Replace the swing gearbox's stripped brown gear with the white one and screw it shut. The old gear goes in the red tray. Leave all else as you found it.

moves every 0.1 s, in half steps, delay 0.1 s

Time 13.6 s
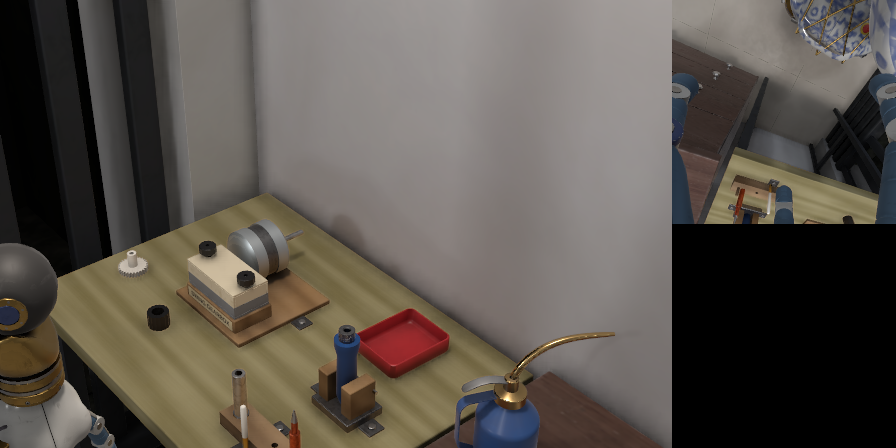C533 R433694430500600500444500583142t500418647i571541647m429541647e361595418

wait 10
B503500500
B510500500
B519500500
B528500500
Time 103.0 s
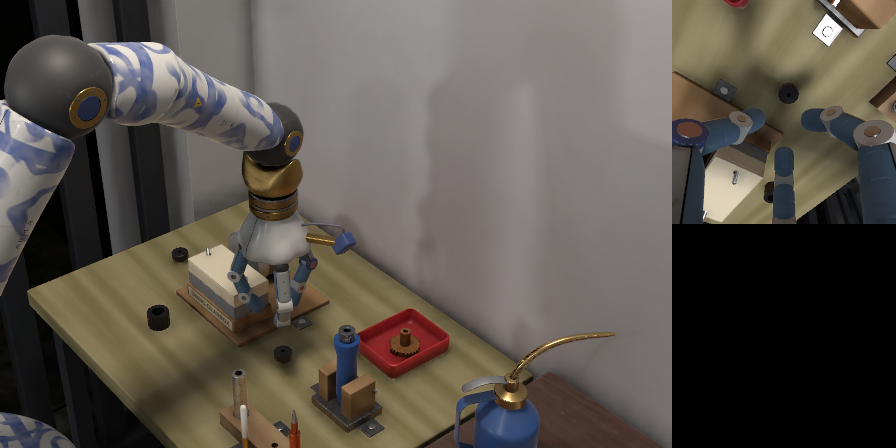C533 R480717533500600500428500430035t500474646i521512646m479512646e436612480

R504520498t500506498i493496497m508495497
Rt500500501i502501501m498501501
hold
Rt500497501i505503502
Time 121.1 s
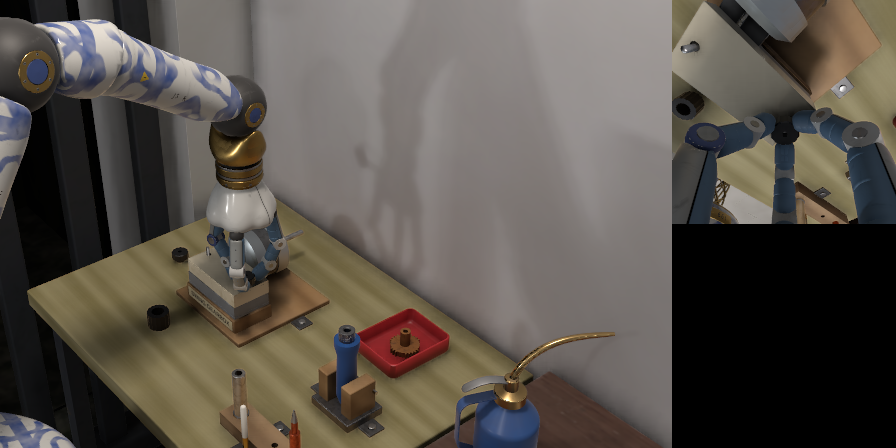C533 R468715550500600500574500433018t500484647i517507646m486509646e418615498

R503500501499618498500
R504500500499602498500i479495490m511483490
R504498500499582498500e480510518
R505498498500554500500t501516492i476499490m508480491
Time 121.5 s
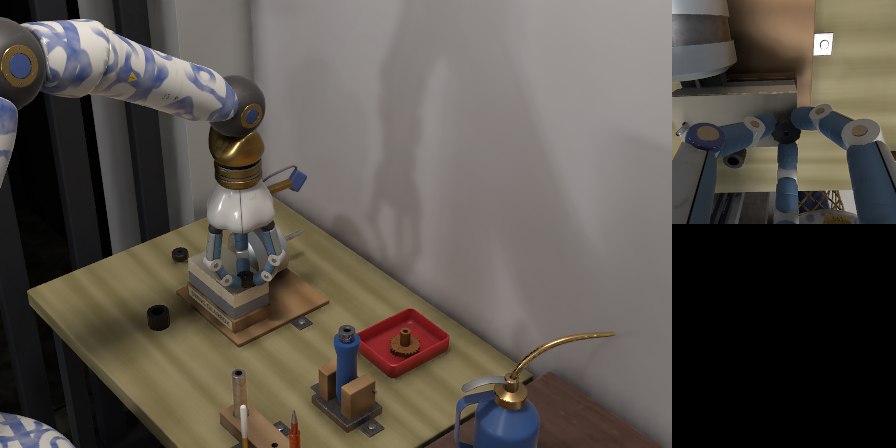C533 R468715550500600500504500400018t500484646i519504646m489511645e414616502

R502498499500526500500t501516492i478502491m509478490
hold
Rt501516492i478505491m508476490
R501498497
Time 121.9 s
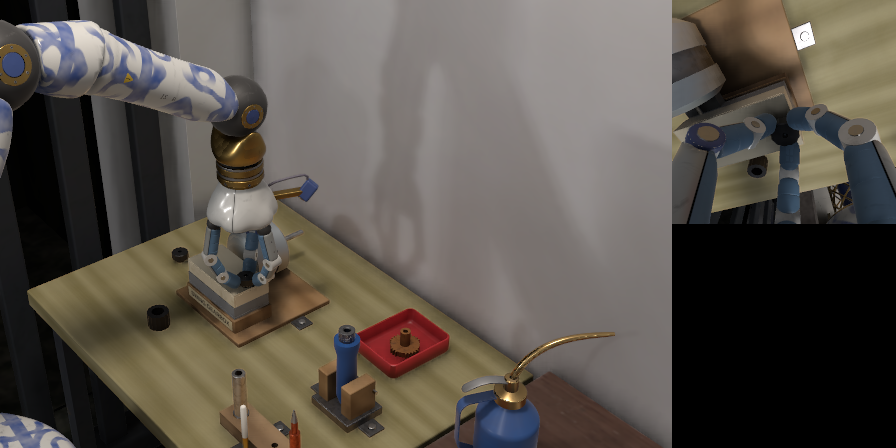C533 R469715550500600500480500402017t500484646i517502645m488513645e412617503

R501498497500510500500t501519490i473504488m511473486
R501498497500528500500t501520489i472504487m512472485
R501498497500550500500t501520489i472505487
R501498497498572501500t501520489
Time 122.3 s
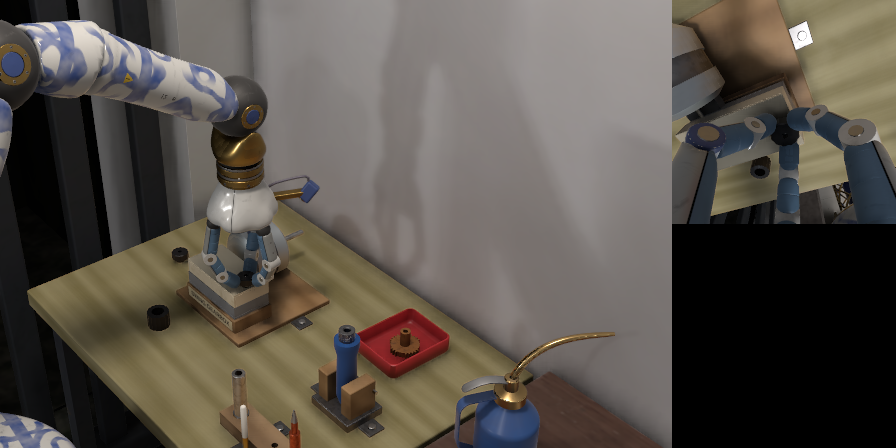C533 R469715550500600500469500405017t500484646i516502645m488512645e411617504

R499498498498574501500t501520489i471506487
R499500498499562498500t501520490i471507487
R499498498499542498500t502519490e481508515
R499498498500522500500t502519490
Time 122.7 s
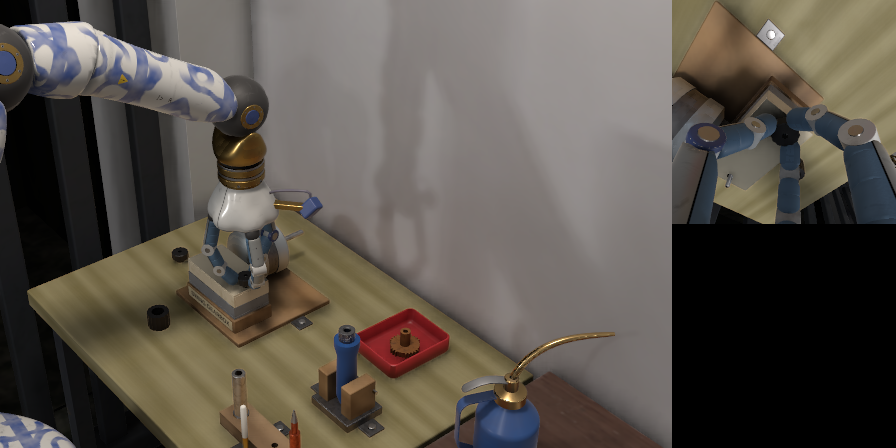C533 R469715550500600500433500426017t500485646i516502645m489513645e409619506

Rt502519490
Rt502519490m512470485
Rt502519490
Rt501510495i485500494m510486493
Rt500499500i499500500m501500500
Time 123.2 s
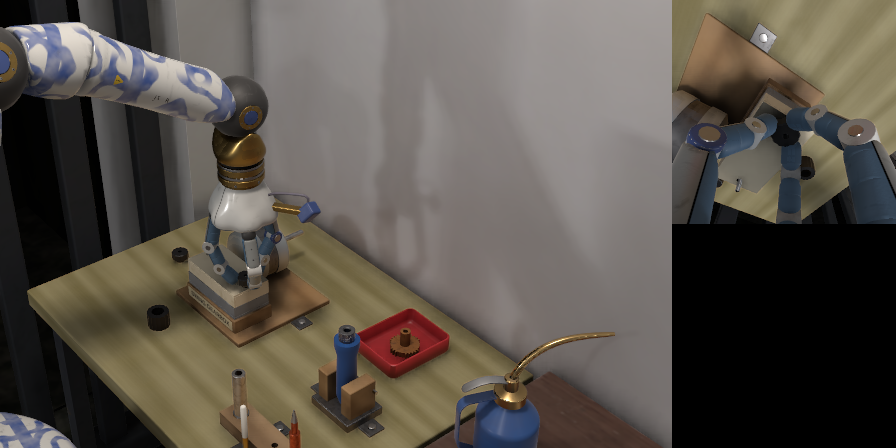C533 R469715550500600500427500431017t500485646i516502645m489514645e408619507

R499496498i500501500m499500500
Rt500499500i500503500m497499500
R499498498t500499500i501503500m497499500
Rt500498500i502503500m496500500
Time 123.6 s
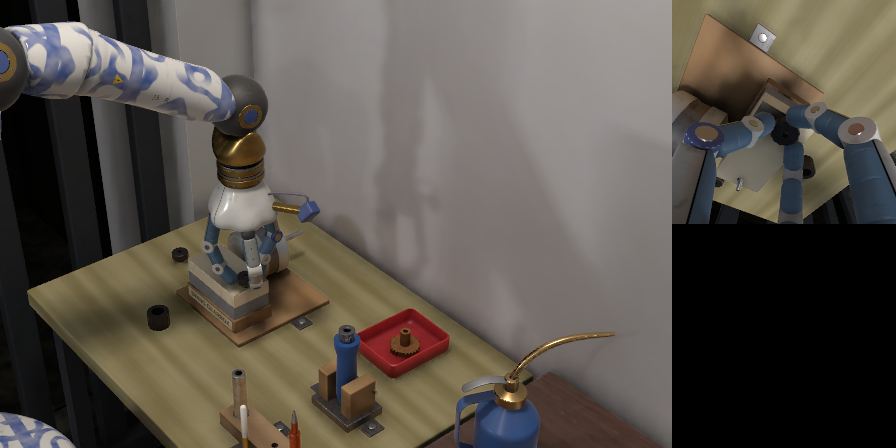C533 R469714550500600500427500432022t500482647i519501645m489516646e407619507

R499490498t500492499i506508500m491501500
R500476500t500491499i504510501m491499501
R498460501500490500500t500495500i502508501m494498501
R497446503500470500500m497498501
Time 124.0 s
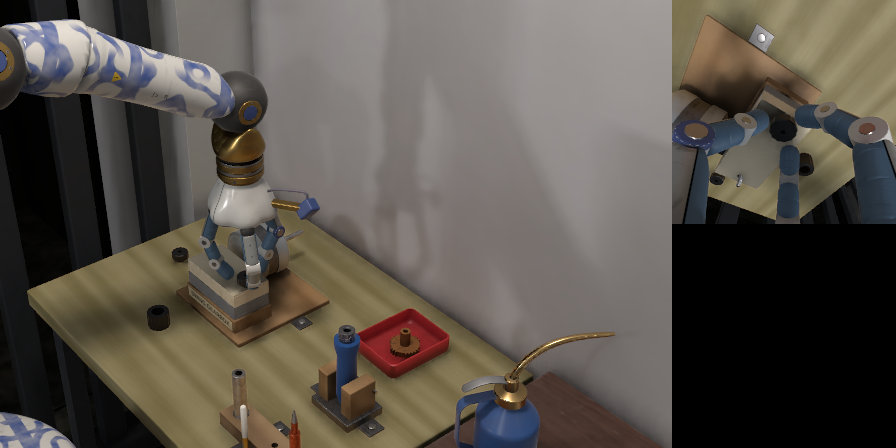C533 R469712550500600500426500432033t500475646i523508646m481516646e407619506

R493440510500444500500m499498500
R488440521500418500500
R477450532500402500500
R469468543500398500500
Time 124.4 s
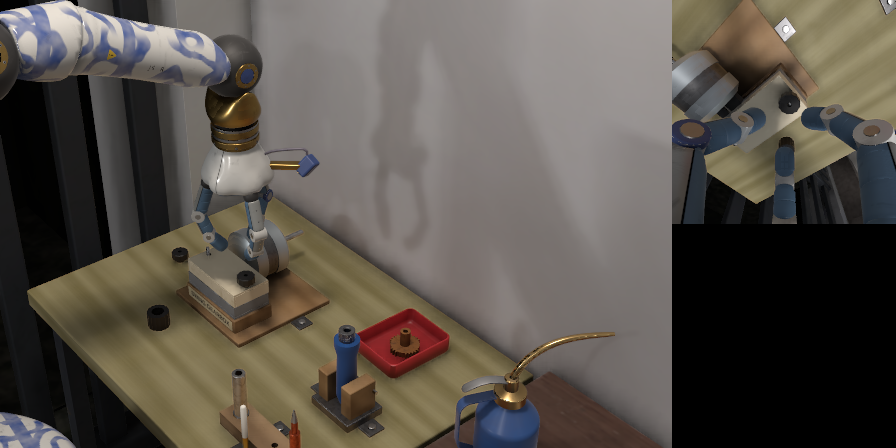C533 R467699553501600500465500406036t500474647i523512646m478513646e408614501

R462488552500396500500
R461504555500396500500
R461516555501396502500
R462524552501396502500i500501500
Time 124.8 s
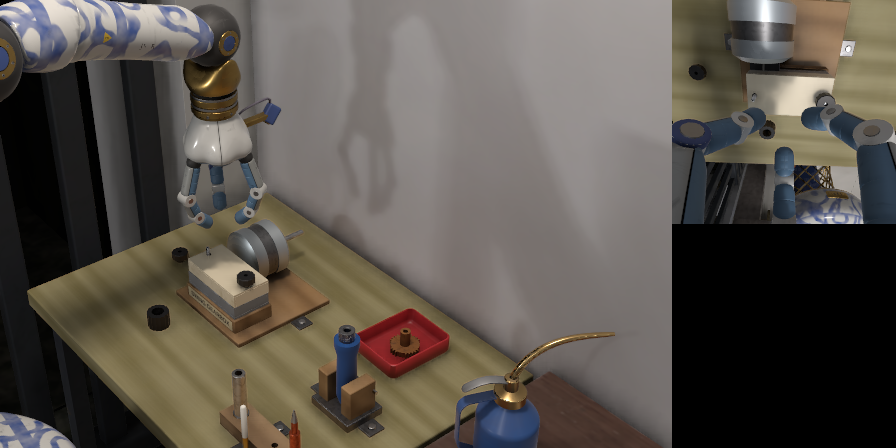C533 R460697562501600500530500405036t500474647i523512646m478513646e409615502

R464530552500396500500
R465534549500398500500
R467536548501396502500
R468540545501394502500
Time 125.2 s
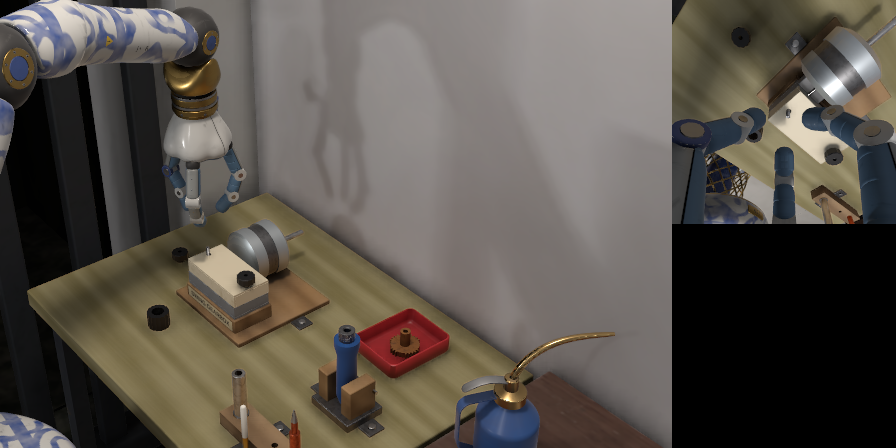C533 R452703573501600499587499450036t500474647i523513646m478513646e411620507

R469542543503396501500
R469546543503396501500
R473548541501396502500
R474550538501396502500
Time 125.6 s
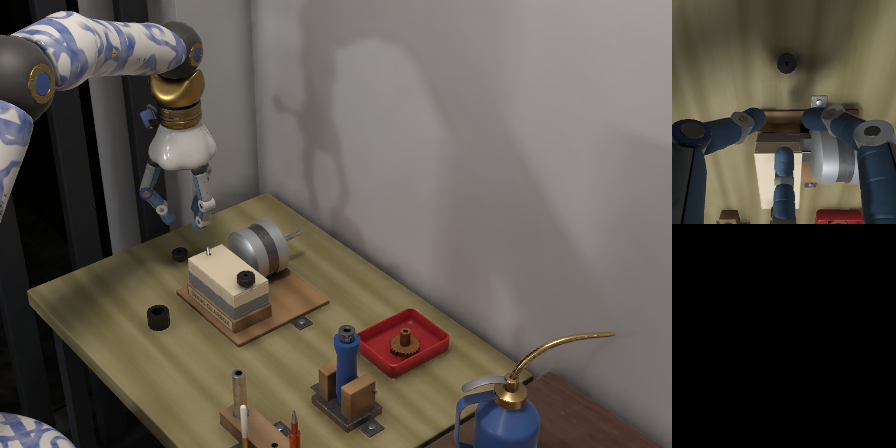C533 R446712583500600500597500524036t500474647i523513646m478513646e413626512

R477548532503406501500
R484542523502428499500
R490528511500454500500
R495512504
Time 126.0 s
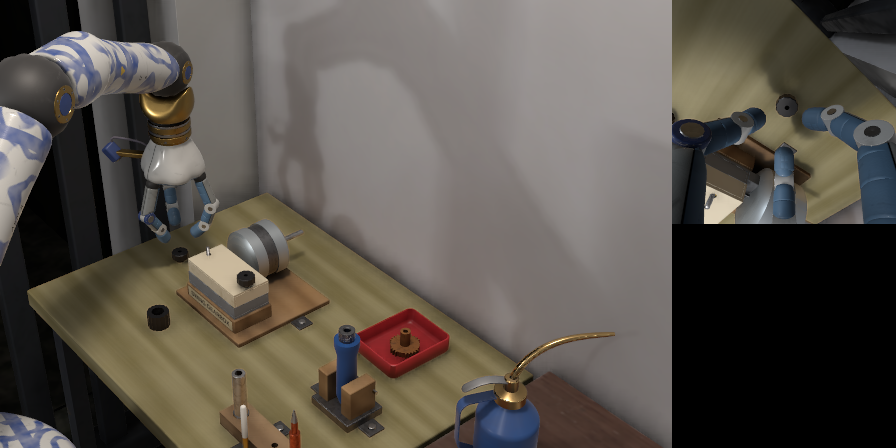C533 R441722590500600499559500581036t500474647i523513646m478513646e416634517

R500502500
hold
hold
R502506499
R504516498
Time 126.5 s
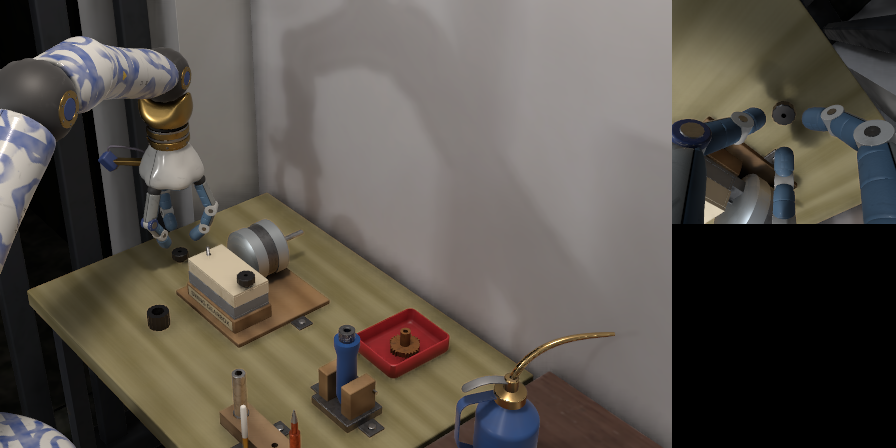C533 R440723590500600500555500583036t500474647i523513646m478513646e417634517

R504526498
R502530499
R500526500
R500520500
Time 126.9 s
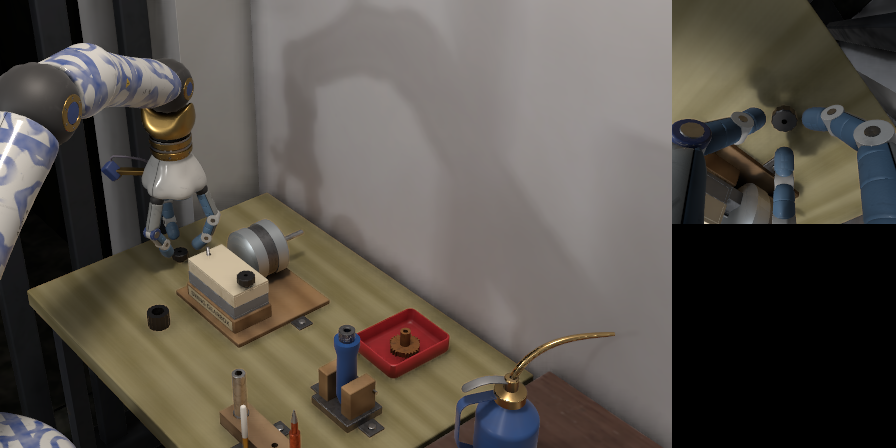C533 R441729590500600499555500583036t500474647i523513646m478513646e417637518

R500514500
R500510500t500503500i498499500m502499500
R500506500t500505500i496498500m504498500
R500504500t500505500
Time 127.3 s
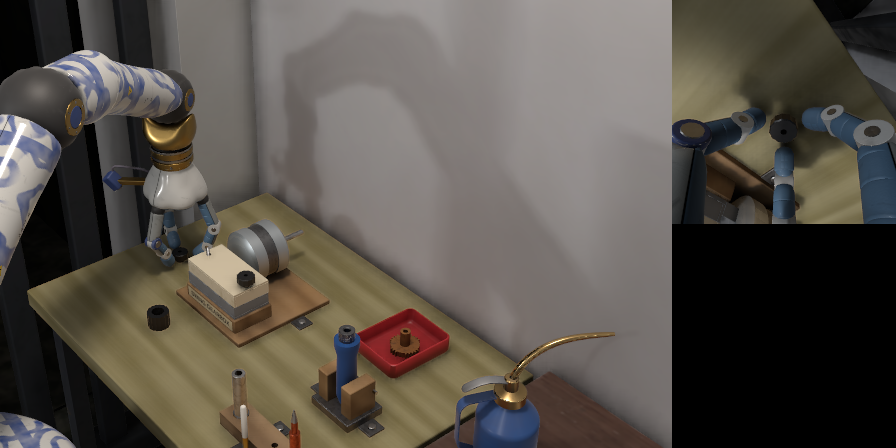C533 R441731590500600499555500583035t500475647i522513646m478513646e418638519

Rt500505500i496498500m504498500
Rt500505500i496498500m504498500
Rt500505500i496498500m504497500
Rt500505500i496498500m504497500
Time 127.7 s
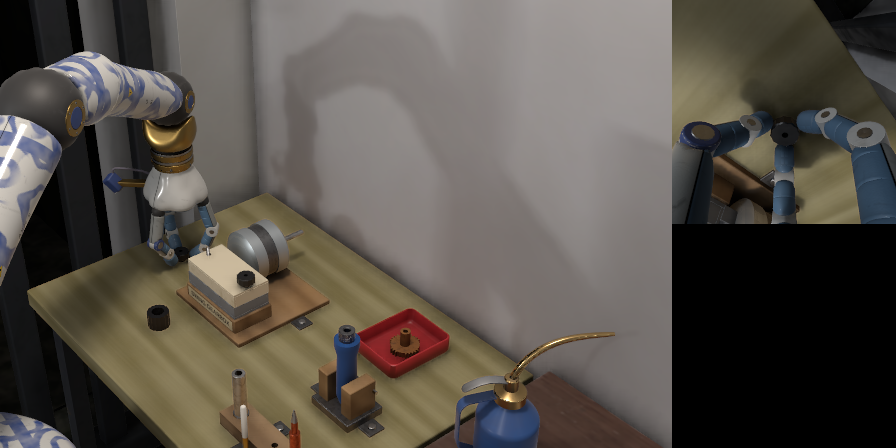C533 R441732590500600500555500583023t500482647i517510646m483510646e418638519

Rt500503498i497498498m503498498
Rt500508495i489493494m510494494
Rt500513493i483489490m517490490
Rt500514493i482489490m518490490
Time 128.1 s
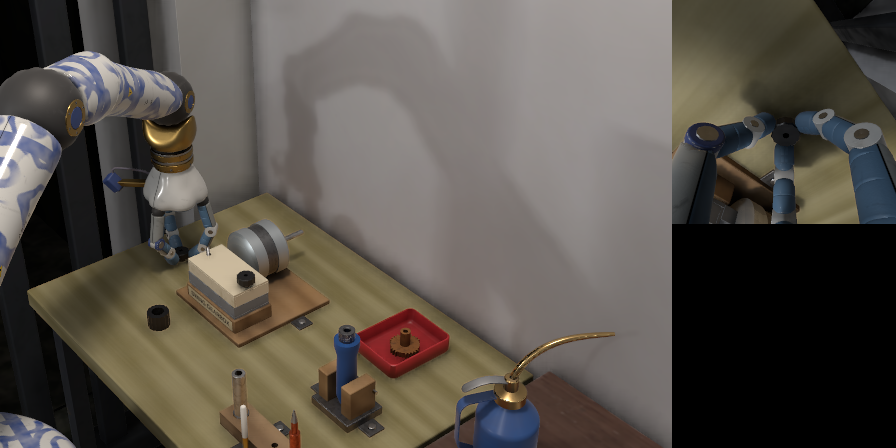C533 R441732590500600500555500583019t500484646i516510646m485509646e418638519

R500498500502498499500
R500484500502490499500i482490489
R499468498500478500500
R501458497500446500500
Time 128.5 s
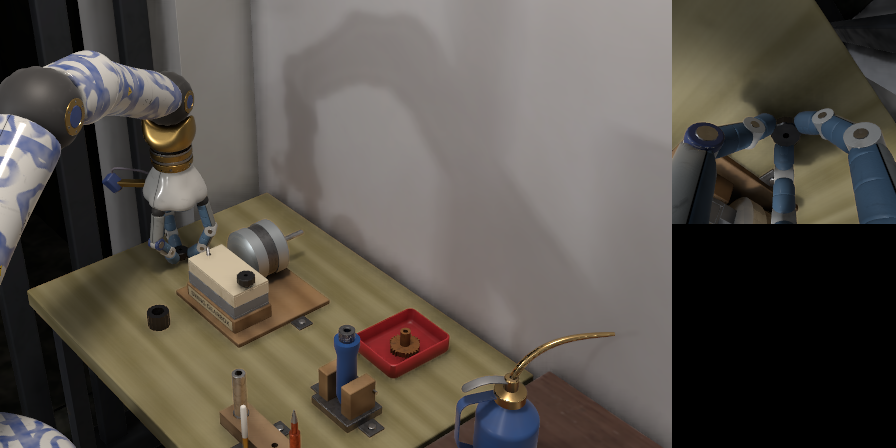C533 R441731590500600500553500585018t500484646i516509646m486508645e418637518

R501454497500412500500e509482485
R502452495500392500500e513482485
R504454494500390500500
R507456490498390501500
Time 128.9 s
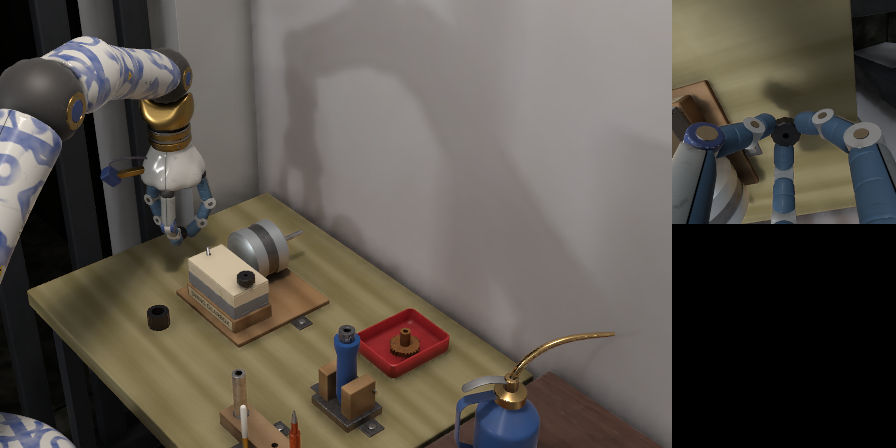C533 R441722589500600500501500600018t500484646i516509646m486508645e419633515

R508456488498390501500
R510458482500390500500
R512458479501390502500
R515462475501390502500
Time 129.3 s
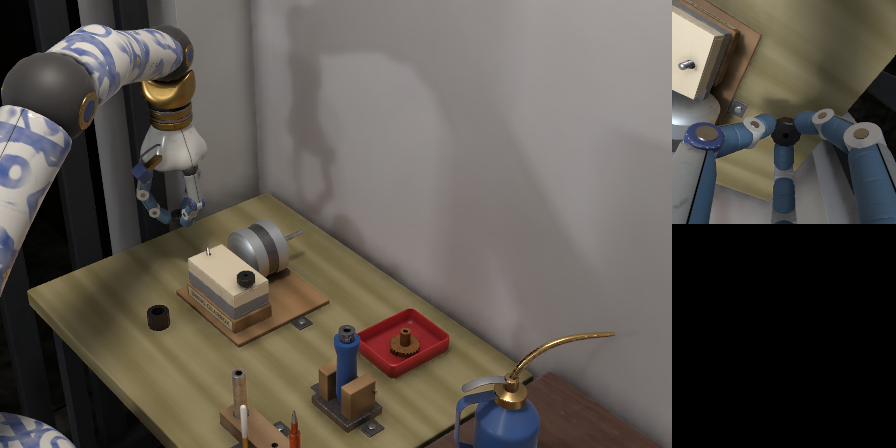C533 R443712586500600500423500564018t500484646i516509646m486508645e425628509

R519468474500392500500
R520474467500390500500m517492491
R521480464500390500500
R522490461500392500500
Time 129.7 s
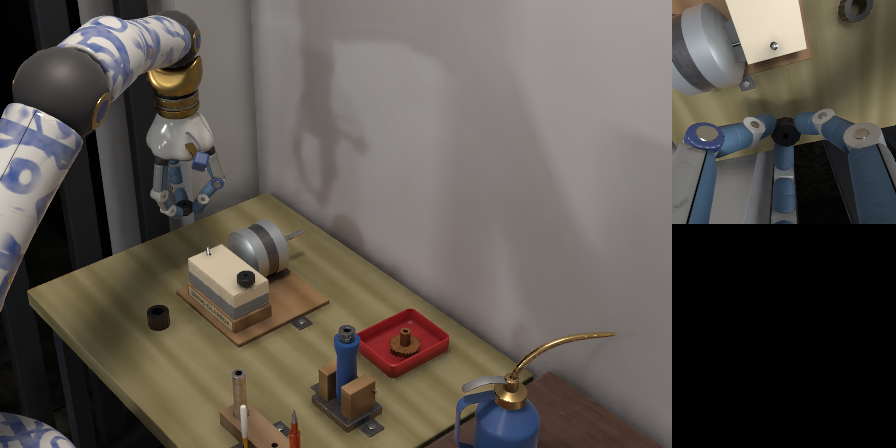C533 R446706581500600500400500499018t500484646i516509646m486508646e429625504

R524496461500390500500
R525504462500390500500
R523514463498394501500
R517522470498412501500
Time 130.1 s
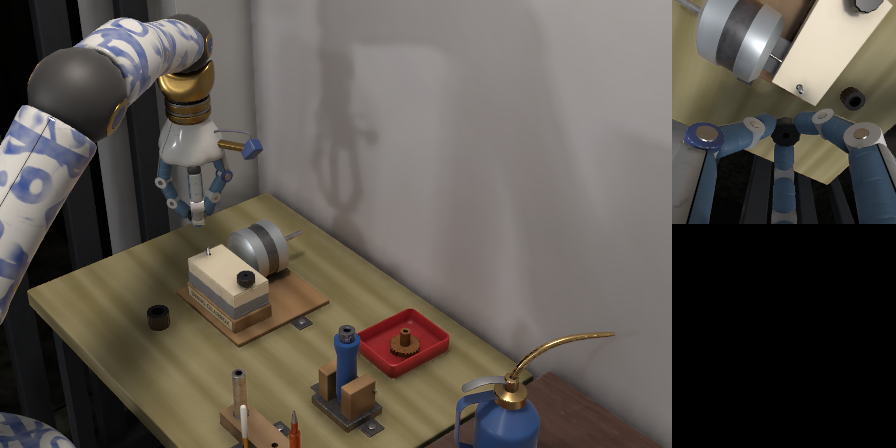C533 R451705573500600500430500429018t500484646i516509646m486508646e435622496

R513522476500436500500
R508514488500466500500
hold
hold
